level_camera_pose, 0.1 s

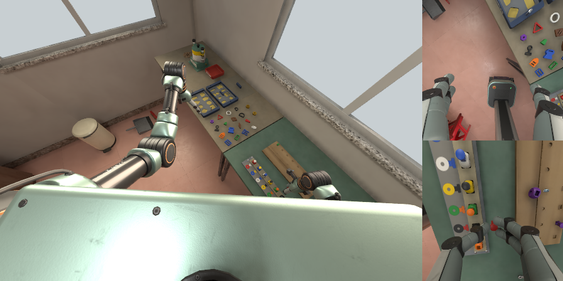R 411 781 124, 5 100 3, 86 -6 50, 6, tips 0 -12 145, 12 9 146, -12 12 147. L -138 591 489, 0 100 0, 100 0 -5, 126, tips 0 75 145, 12 -74 147, -12 -74 147. Base. Camera 853, 0 88 47, 100 0 0
R603695281505600503586494550006t500500500i500500500m500500500 L466648372500600500600500495126t500500500i500500500m500500500 B500500500

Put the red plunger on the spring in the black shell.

R599696274504600503587495550003t500502499i500500499m500498499
